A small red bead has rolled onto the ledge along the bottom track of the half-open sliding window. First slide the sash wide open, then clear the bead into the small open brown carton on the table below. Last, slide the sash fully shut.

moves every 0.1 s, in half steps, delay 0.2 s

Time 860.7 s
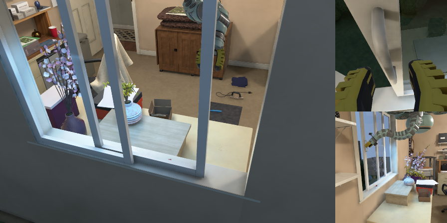C537 R532616464474559424405500532043e528592541

hold
R500500500500502500460
R498500499500502500460
R500500500500500500460
hold
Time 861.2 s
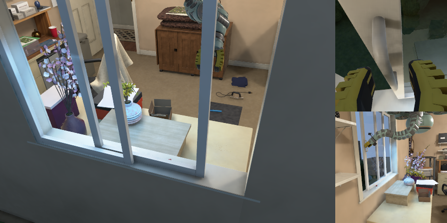C537 R532616462474558423405500532043e529591540

R500500500500500500464
hold
R500500500
hold
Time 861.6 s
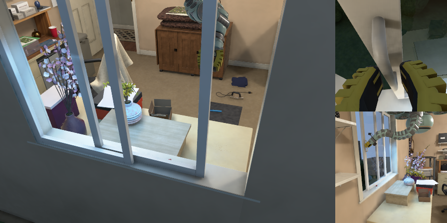C537 R532615462474558423405500532015e529591540

hold
hold
hold
hold
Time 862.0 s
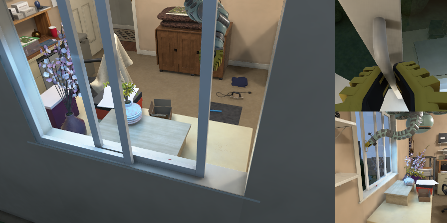C537 R532615462474559423405500532007e529591540

R476502505
R452502514
R415502526e427510523
R388504535e411510531
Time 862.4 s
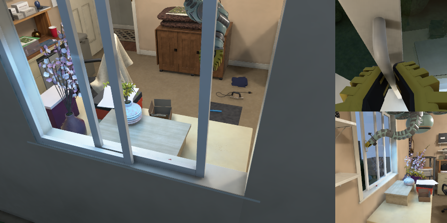C537 R531615463476558422405502530006e525591541

R378506538503506502500e410512540
R377506537
R375506539e421506545
R375506539e426504544
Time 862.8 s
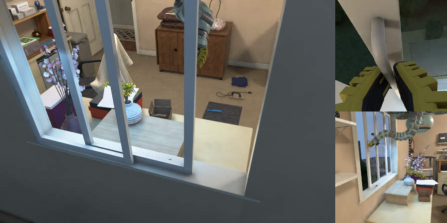C537 R516615468476558422405502531006e513593546

R373506539e429500547
R374506540e436502544
R375504539503506502500e445504539
R385504536
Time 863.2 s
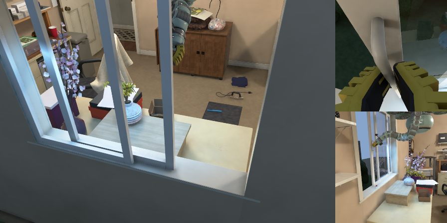C537 R492615476476559423405502531006e495594558

R405504529
R429504521502504504500
R449504514
R460504510
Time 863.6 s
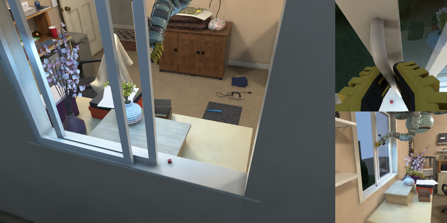C537 R475615482475559423405502532007e489593562

R463504509
R467504507
R472504507
hold
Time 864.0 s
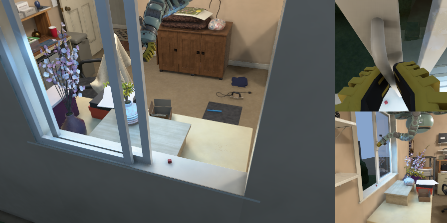C537 R469615484475559423405501532007e485593565

hold
hold
R483504502
R479504504
R474504505
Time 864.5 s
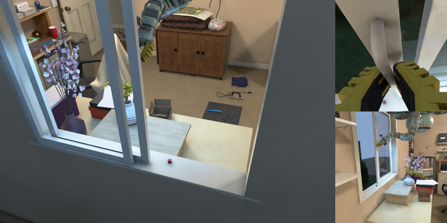C537 R468615484475559424405501532007e485593565

R470504507
R498500499500500500500
R498502499500504503500
hold
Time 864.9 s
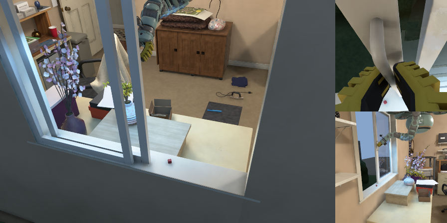C537 R468615484476559423405502531006e485593565

hold
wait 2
R500500500
hold
hold
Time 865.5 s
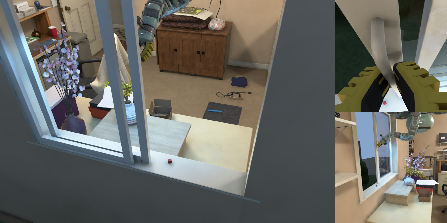C537 R468615484475559424405501533006e485593565

hold
R500500500
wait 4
R498502499500500500533
R498504496500500503500
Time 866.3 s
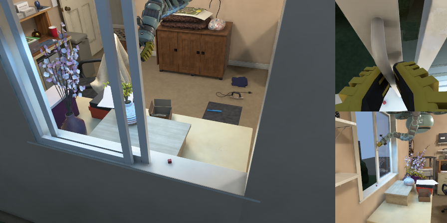C537 R468615484474559424406501533006e485593565

hold
R498504496
hold
hold
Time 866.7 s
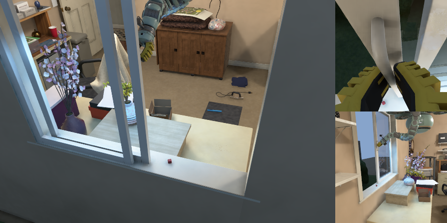C537 R467615484474559424406500533017e486593564

hold
hold
hold
hold
